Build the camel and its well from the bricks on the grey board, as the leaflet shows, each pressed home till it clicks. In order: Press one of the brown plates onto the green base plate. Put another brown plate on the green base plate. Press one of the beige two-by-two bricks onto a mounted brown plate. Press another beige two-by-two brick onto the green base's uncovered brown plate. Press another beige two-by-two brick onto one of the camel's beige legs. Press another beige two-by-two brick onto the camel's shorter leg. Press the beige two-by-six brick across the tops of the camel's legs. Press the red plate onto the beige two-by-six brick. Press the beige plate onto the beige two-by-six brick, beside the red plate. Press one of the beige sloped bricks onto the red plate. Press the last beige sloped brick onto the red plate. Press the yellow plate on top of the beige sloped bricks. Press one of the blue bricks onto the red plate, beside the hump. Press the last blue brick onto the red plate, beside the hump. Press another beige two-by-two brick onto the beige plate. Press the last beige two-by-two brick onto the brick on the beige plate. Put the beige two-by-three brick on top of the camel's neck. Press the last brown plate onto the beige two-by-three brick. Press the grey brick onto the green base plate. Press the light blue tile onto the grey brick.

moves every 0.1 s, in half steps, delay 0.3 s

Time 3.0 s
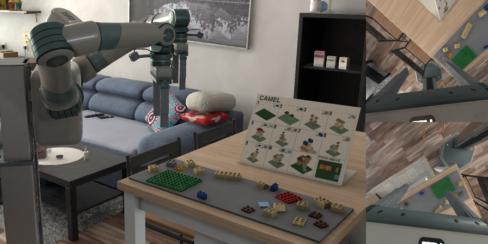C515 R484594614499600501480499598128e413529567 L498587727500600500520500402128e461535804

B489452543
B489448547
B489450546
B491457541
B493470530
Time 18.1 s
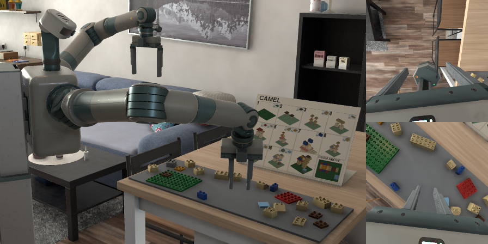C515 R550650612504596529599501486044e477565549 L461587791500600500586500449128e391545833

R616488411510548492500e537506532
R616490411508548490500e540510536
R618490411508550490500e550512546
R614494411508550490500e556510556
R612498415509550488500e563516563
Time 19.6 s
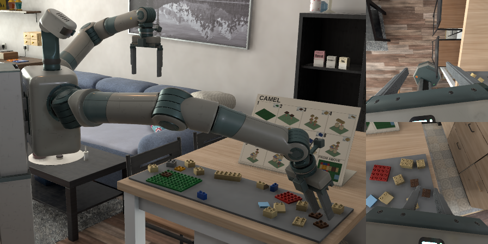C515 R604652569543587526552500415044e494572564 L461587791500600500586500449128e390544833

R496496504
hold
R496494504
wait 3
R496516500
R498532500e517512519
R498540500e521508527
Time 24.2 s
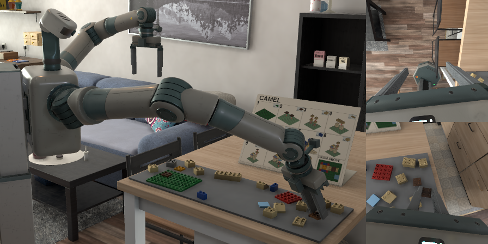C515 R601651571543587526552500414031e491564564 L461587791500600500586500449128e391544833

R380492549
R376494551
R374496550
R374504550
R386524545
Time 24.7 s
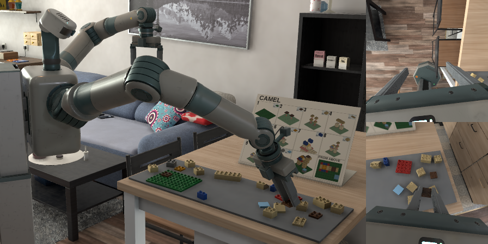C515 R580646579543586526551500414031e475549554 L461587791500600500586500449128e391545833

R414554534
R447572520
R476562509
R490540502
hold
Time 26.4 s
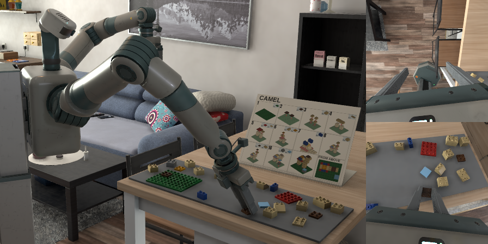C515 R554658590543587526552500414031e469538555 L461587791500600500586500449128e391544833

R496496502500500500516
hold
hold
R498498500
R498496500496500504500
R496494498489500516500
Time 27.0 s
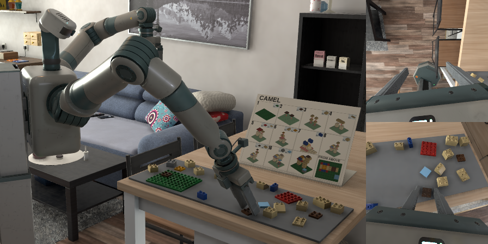C515 R554658590542587526552500414047e469538555 L461587791500600500586500449128e391544833

R494490498483500527500
R494484498478500535500
R492478500476500537500
R492474498476500539500
R492474498476500539500
R492478498476500539500
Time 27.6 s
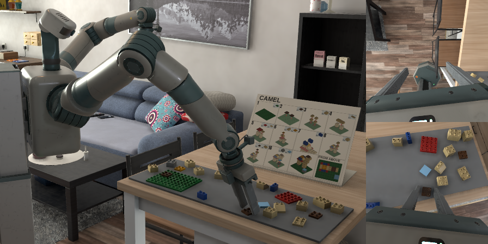C515 R554658589532593519552500414047e474534562 L461587791500600500586500449128e391544833

R492482500479500533500
R494488500485500523500
hold
hold
hold
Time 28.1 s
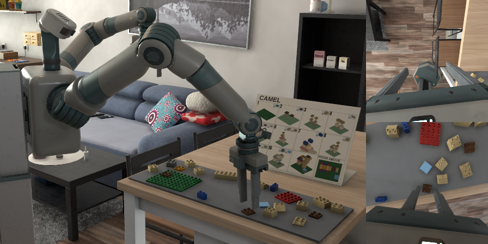C515 R553653589505600503552500414047e484531577 L461587791500600500586500449128e391544833

R496498500
hold
hold
hold
hold
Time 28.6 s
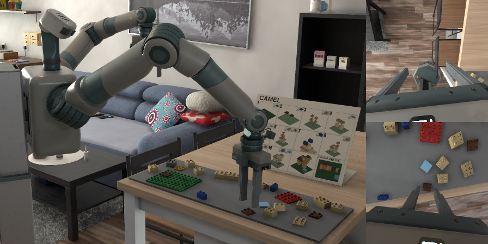C515 R552653589500600500552500414047e487531581 L460587791500600500586500449128e391544833

hold
R498516500
R496534500
R496542500
R498534500
R498518500
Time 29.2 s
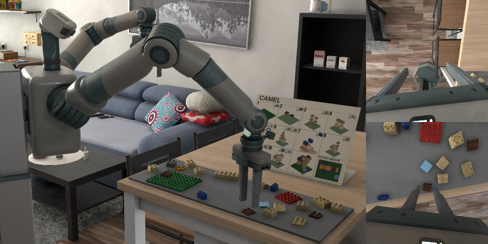C515 R552653589500600500552500414047e487531581 L461587791500600500586500449128e391544833

hold
hold
hold
R498498502500500498460
R498498502500500498460
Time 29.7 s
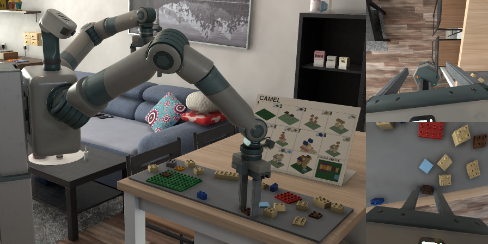C515 R552660589500600500552500414047e489535581 L461587791500600500586500449128e391544833

R498498500500500500460
R496496500500500500490
R494486506500496500490
R485468513500492500490
R466456537500488500500
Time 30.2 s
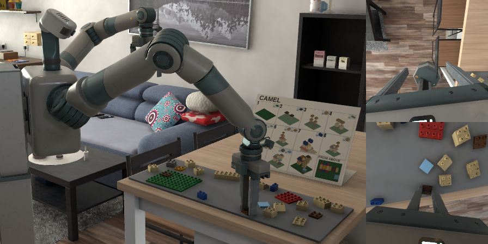C515 R552660589500600500552500414031e489535581 L461587791500600500586500449128e391544833

R441460565500486500500e470460497
R420472593500484500500e468468489
R407486608500484500500e473482481
R403494614500484500500e481494481
R403498614502484502500e491504482
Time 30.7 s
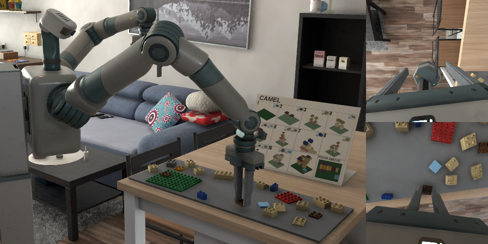C515 R546654596500600500557500418031e486529581 L461587791500600500586500449128e391544833

R403500614502484502500e499514482
R403500614502484502500e508514494
R401500614502484500500e516518503
R403500614502484500500e526522511
R403500614502484500500e535526522
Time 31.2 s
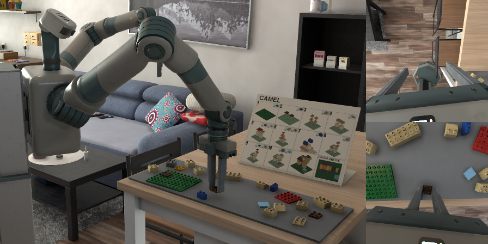C515 R527653619500600499566499425031e481527578 L461587791500600500586500449128e391544833

R403502614502484502500e545534528
R409500604502484502500e546532536
R422502589502484502500e545536534
R443504564502486500500e537534526
R466508535e525530515
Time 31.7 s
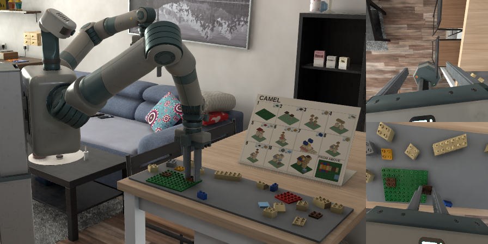C515 R510654640501600499574499433031e486530581 L461587791500600500586500449128e391544833

R485510513
hold
hold
R498500500
hold
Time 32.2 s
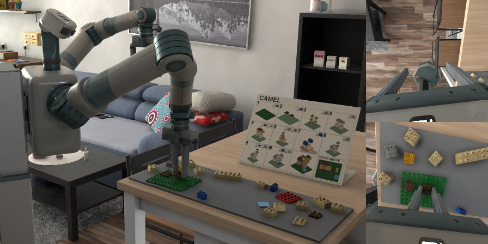C515 R499655653500600500579500439031e492535586 L461587791500600500586500449128e391544833

hold
R498500500
R500504500
R500506500
R500508500
R498512500
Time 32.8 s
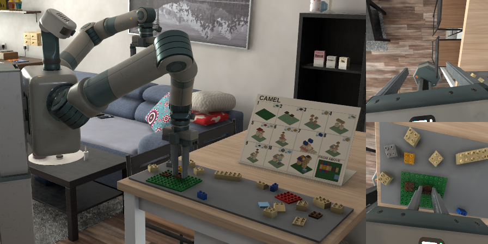C515 R499656653500600500579500439031e493536586 L461587791500600500586500449128e391544833

R498514500
R498518498
R496522494
R496524494
R496522494
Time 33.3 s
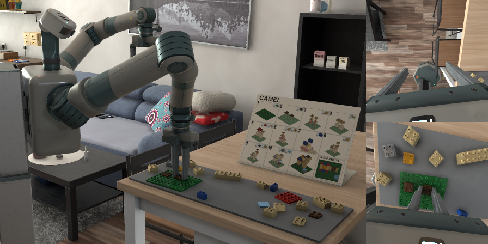C515 R499657653500600500579500439031e494537587 L460587791500600500586500449128e391544833

R498514496
R498506498
R498504500
hold
hold
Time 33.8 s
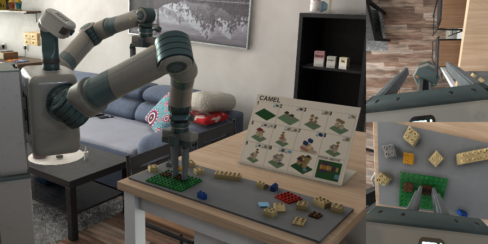C515 R499657653501600500579499439031e494537587 L460587791500600499586500449128e391545833

hold
hold
R498508498
R498510498
hold
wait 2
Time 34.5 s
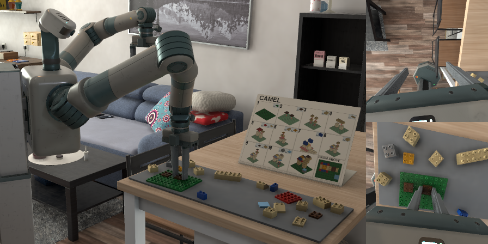C515 R499657653501600500579499439031e494536587 L460587791500600500586500449128e391544833

R498506500
R498500498
hold
R500500498
hold
R500502498
R498506498
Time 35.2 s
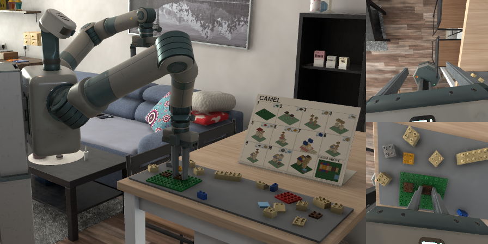C515 R500657653500600500579500439031e494536587 L461587791500600500586500449128e391545833

R498512498
R498518496
R498524494
hold
hold
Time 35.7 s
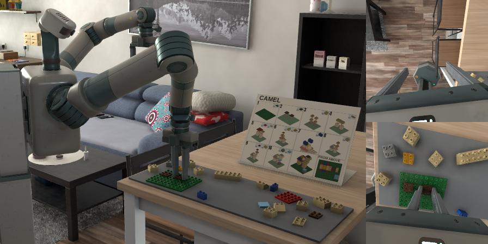C515 R500657653501600500579499439031e494537587 L460587791500600500586500449128e391544833

R498516496
R498508498
R498506498
hold
hold
hold
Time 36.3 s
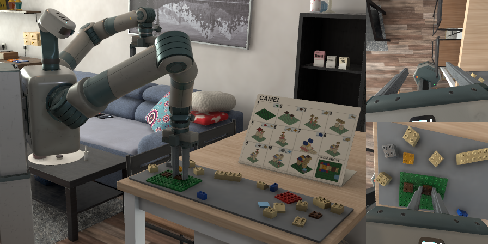C515 R500657653501600500579499439031e494537587 L460587791500600499586500449128e391545833

hold
R498508498
R498512498
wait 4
R498514498
R498520494
R498526492
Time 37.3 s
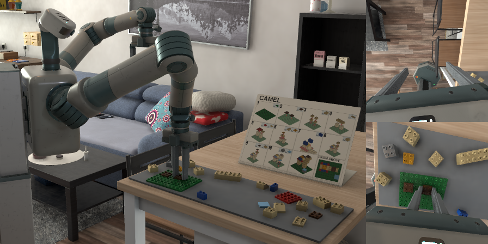C515 R500657653501600500579499439031e494537587 L460587791500600500586500449128e391544833

hold
hold
R498516494
R498508496
R498506498
hold
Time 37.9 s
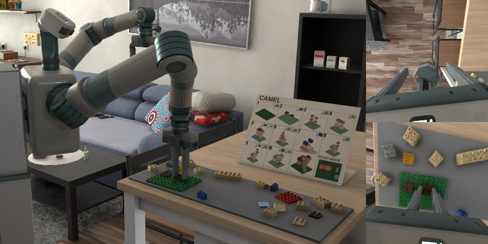C515 R500657653501600501579499439031e494537586 L460587792500600499586500449128e391544833

hold
hold
hold
R498508496
R498512496
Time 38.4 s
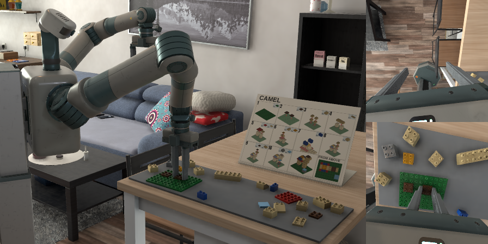C515 R500657653501600500579500439031e494537587 L460587791500600500586500449128e391544833

hold
hold
hold
R500500498500500500500
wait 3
R498498498
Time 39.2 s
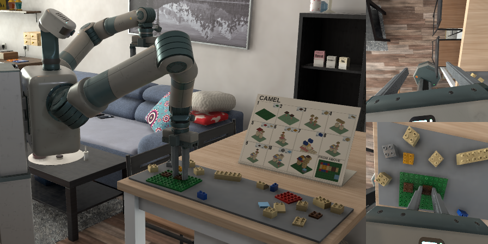C515 R500657653501600500579500439031e494537587 L460587791500600500586500449128e391544833

hold
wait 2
R498498500500500500511
hold
hold
R498500500
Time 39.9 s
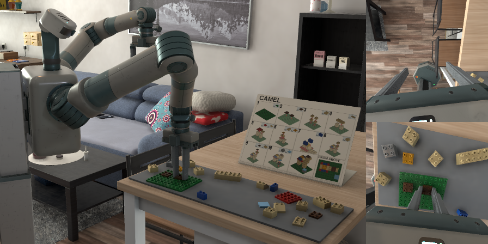C515 R500657653501600500579500439031e494536586 L461587791500600500586500449128e391544833

R498498500
R496490498500500502500
R496482498
R498484498
hold
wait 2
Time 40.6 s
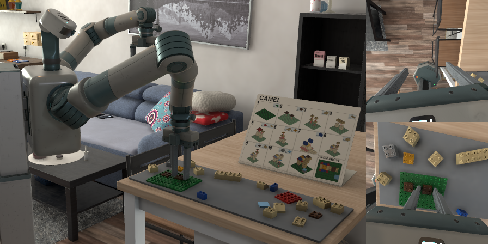C515 R500657653500600500579500439042e493536586 L461587791500600500586500449128e391544833

R498498500
R498498500500500500466
hold
hold
hold
hold
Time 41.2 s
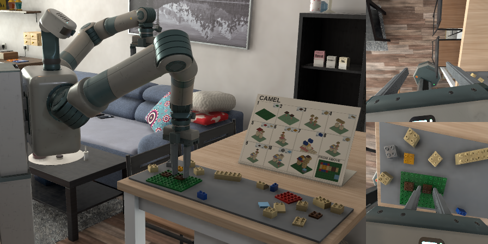C515 R500655653500600500579500439024e493535586 L461587791500600500586500449128e391544833

R498502500
R496508500
R496516500
R496526496
R494534494
R494542492
R494546492
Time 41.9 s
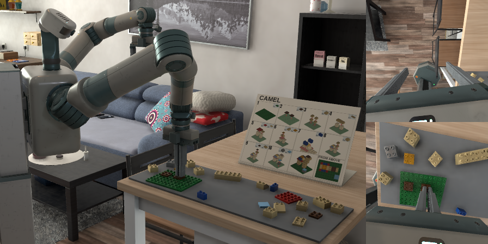C515 R500655653500600500579500439006e493535586 L460587791500600500586500449128e391544833

hold
R494532494
R496512498
R496504500
hold
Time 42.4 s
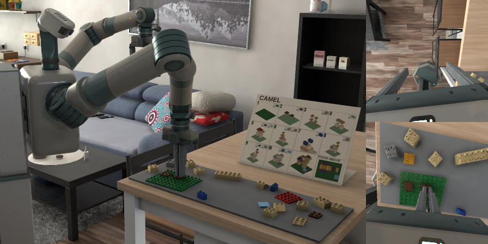C515 R500655653501600501579500439006e493536585 L460587791500600499586500449128e391545833

hold
hold
hold
hold
R496508500
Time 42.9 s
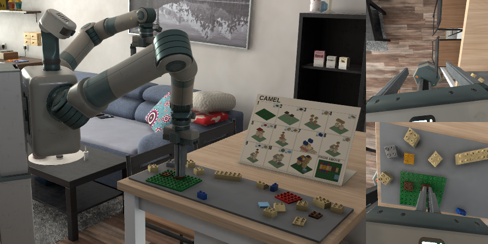C515 R500655653500600500579500439006e492535586 L461587791500600500586500449128e391545833

R496512500
R496524498
R496536494
R494546490
R495556488
R495558488
R495554488
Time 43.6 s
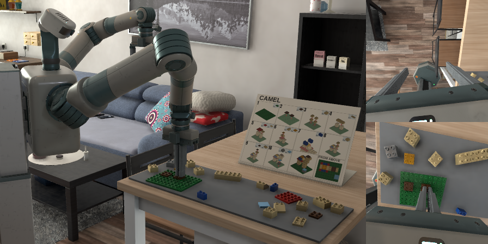C515 R500655653501600500579500439006e493535586 L460587791500600500586500449128e391544833

R504502496500500500500
hold
hold
L496494496
hold
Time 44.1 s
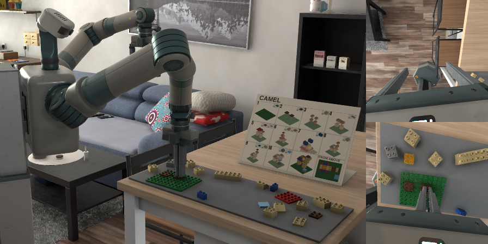C515 R500655653501600501579500439006e493536585 L460587792500600499586500449128e391545833

R498502498
R498496498498500500500
R498490498
R498490498
R498492498498500500500
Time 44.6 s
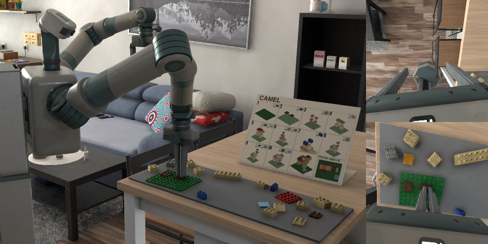C515 R500655653501600501579500439006e492535585 L460587791500600500586500449128e391544833

hold
hold
R498500500
hold
hold
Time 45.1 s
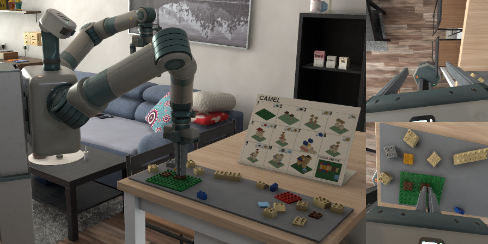C515 R500654652501600500579499439006e492534586 L460587791500600500586500449128e391544833

hold
R498500498
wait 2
R494500504500500500540
R492498510502502502500
R492498510
hold
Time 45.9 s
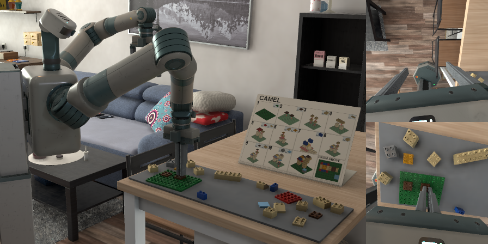C515 R500654652501600500579499439006e492534586 L460587791500600500586500449128e391544833

R496498502500500500500
hold
hold
hold
R498506500
